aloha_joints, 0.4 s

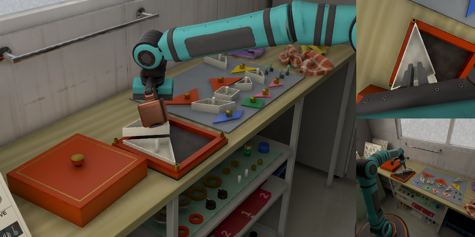R joints -17 7 99 -12 71 -102, 722 149 892, 11 -18 -98, -84 -54 0, 11. Base. Camera -25 1103 1507, 51 -73 -46, -82 -57 1
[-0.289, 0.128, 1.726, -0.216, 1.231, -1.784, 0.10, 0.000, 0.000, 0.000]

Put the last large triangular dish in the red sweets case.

[-0.290, 0.130, 1.738, -0.218, 1.217, -1.779, 0.00, 0.000, 0.000, 0.000]
